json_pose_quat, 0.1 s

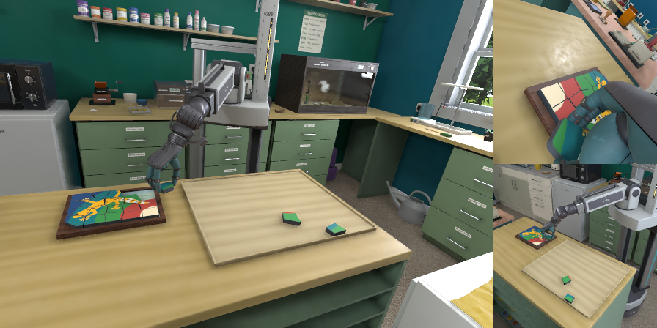R 636 -118 72, -1 1 -100, 77 -64 -1, 45, tips 15 15 122, 24 74 123, 6 76 123, -8 29 64, -18 31 57. Base. Camera 1405 136 490, -92 0 -38, -4 100 9
{"arm": {"position": [0.636, -0.118, 0.072], "rotation": [0.006, -0.906, -0.424, 0.002], "gripper": 0.045, "thumb": [0.015, 0.015, 0.122], "index": [0.024, 0.074, 0.123], "middle": [0.006, 0.076, 0.123], "ring": [-0.008, 0.029, 0.064], "little": [-0.018, 0.031, 0.057]}, "base": [0.000, 0.000, 0.000]}

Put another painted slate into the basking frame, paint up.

{"arm": {"position": [0.630, -0.169, 0.071], "rotation": [-0.009, -0.931, -0.364, 0.000], "gripper": 0.030, "thumb": [0.016, 0.027, 0.120], "index": [0.023, 0.069, 0.123], "middle": [0.006, 0.068, 0.121], "ring": [-0.009, 0.029, 0.063], "little": [-0.017, 0.031, 0.057]}}
